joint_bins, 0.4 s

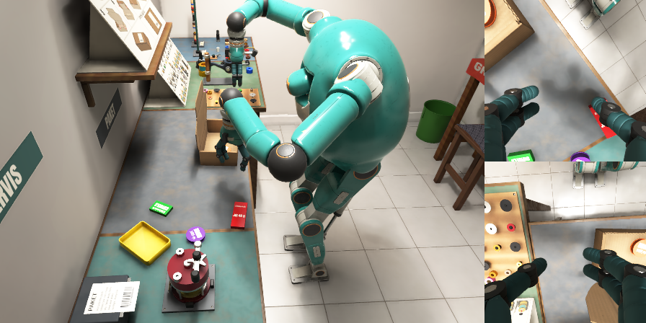R joints 78 79 -54 130 94 -92 -20, 367 -234 202, 0 0 -100, 1 100 0, 44, tips 0 -31 146, 12 30 146, -12 30 147. L joints 66 60 -52 121 76 -96 28, 394 193 110, -1 2 -100, -74 67 2, 64, tips 0 41 145, 12 -40 146, -12 -40 146. Torso joints 455. Base. Camera 410 1077 838, -4 -77 -63, -100 5 0

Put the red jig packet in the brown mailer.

128 128 128 128 128 128 128 90 128 128 128 128 128 128 128 128 128 86 174 145 131 124 155 167 131 128 128 128 128 128 128 128 128 128 128 128 128 128
